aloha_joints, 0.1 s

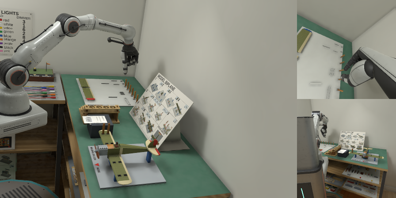R joints 4 45 56 1 62 -66, 834 7 178, -4 -17 -98, 81 57 -13, 4, tips 22 48 177, 23 85 179, 9 62 105, -14 57 94, -30 56 85. Torso joints 485. Base. Camera -599 -1291 793, 74 56 -38, 64 -75 16
[0.063, 0.783, 0.985, 0.013, 1.080, -1.147, 0.03, 0.022, 0.048, 0.177, 0.023, 0.085, 0.179, 0.009, 0.062, 0.105, -0.014, 0.057, 0.094, -0.030, 0.056, 0.085, 0.485, 0.000, 0.000, 0.000]

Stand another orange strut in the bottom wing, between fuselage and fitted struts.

[0.039, 0.818, 0.957, 0.130, 0.971, -1.276, 0.03, 0.022, 0.048, 0.177, 0.023, 0.086, 0.179, 0.009, 0.062, 0.105, -0.014, 0.057, 0.094, -0.030, 0.055, 0.085, 0.485, 0.000, 0.000, 0.000]
